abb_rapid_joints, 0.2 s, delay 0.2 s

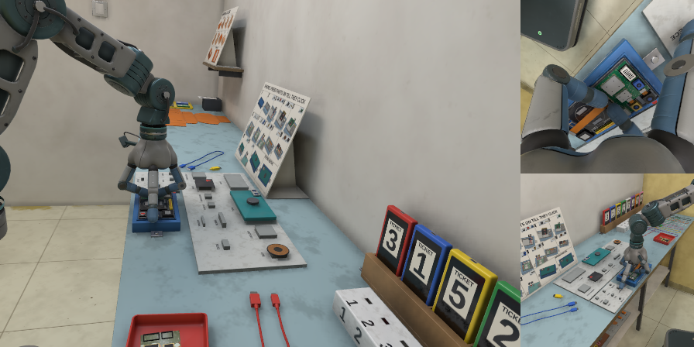R joints 62 -80 18 108 4 55 36, 486 -50 18, -1 -5 -100, 93 -36 0, 6, tips 0 -12 127, 122 0 140, 0 13 128, -121 0 141. Torso joints 429. Camera 178 -834 389, 60 74 -31, 80 -60 11
MoveAbsJ [62.0,-80.0,18.0,108.2,4.0,55.3,35.6], vmax, fine, tool0;
g_MoveTo 5.7;
Set_thumb [0.0,-12.1,127.5];
Set_index [121.9,0.0,140.1];
Set_middle [0.0,12.6,127.5];
Set_ring [-121.3,0.0,140.7];
Set_torso [429.2];

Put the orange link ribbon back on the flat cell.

MoveAbsJ [62.0,-79.9,18.1,108.2,4.0,55.3,35.6], vmax, fine, tool0;
g_MoveTo 9.3;
Set_thumb [0.0,-14.1,127.4];
Set_index [121.8,0.0,140.3];
Set_middle [0.0,14.6,127.5];
Set_ring [-121.7,0.0,140.4];
